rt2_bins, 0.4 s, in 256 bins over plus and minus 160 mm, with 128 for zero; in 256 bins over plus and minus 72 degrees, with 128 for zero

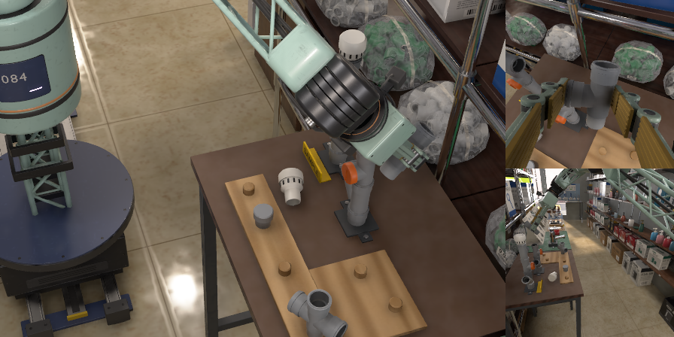R 865 588 307, -35 56 -75, 92 34 -18, 68. Camera 1746 9 1309, -65 23 -72, 32 95 2

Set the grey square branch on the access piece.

0 104 104 142 169 135 150 170
